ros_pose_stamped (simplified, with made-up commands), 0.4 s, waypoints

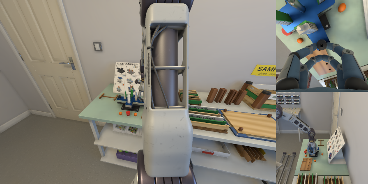R 616 -380 90, 0 0 -100, 0 -100 0, 20, tips 17 -19 146, 18 17 146, -18 5 142, -18 -5 142. Base. Head -52 31. Camera 295 119 511, 52 -68 -51, -79 -61 0
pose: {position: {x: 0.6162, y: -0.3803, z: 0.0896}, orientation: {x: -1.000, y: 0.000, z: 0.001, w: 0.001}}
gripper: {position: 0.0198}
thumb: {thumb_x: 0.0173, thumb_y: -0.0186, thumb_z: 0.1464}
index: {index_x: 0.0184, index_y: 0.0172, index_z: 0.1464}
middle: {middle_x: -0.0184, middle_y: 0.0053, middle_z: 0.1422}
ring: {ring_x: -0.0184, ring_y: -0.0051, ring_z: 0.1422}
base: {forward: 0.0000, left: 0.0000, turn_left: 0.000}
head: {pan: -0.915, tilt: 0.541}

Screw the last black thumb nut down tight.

pose: {position: {x: 0.6198, y: -0.3812, z: 0.0897}, orientation: {x: -1.000, y: -0.001, z: -0.004, w: -0.002}}
gripper: {position: 0.0235}
thumb: {thumb_x: 0.0172, thumb_y: -0.0197, thumb_z: 0.1464}
index: {index_x: 0.0184, index_y: 0.0183, index_z: 0.1465}
middle: {middle_x: -0.0184, middle_y: 0.0075, middle_z: 0.1421}
ring: {ring_x: -0.0184, ring_y: -0.0072, ring_z: 0.1419}
base: {forward: 0.0000, left: 0.0000, turn_left: 0.001}
head: {pan: -0.907, tilt: 0.544}
